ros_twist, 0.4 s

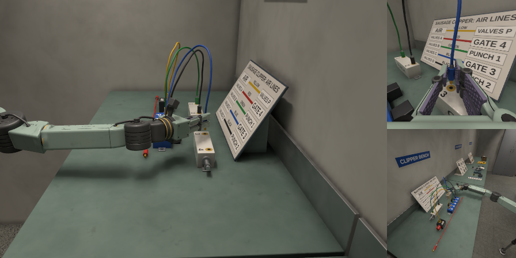R 1043 -148 103, 77 64 -7, 64 -77 2, 14. Base. Camera 934 -1074 452, 8 92 -38, 100 -8 2

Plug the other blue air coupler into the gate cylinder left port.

twist: {linear: {x: 0.000, y: 0.000, z: -0.029}, angular: {x: 0.00, y: 0.00, z: 0.00}}
gripper: {position: 0.000}
cmd_vel: {linear: {x: 0.000, y: 0.000}, angular: {z: 0.000}}
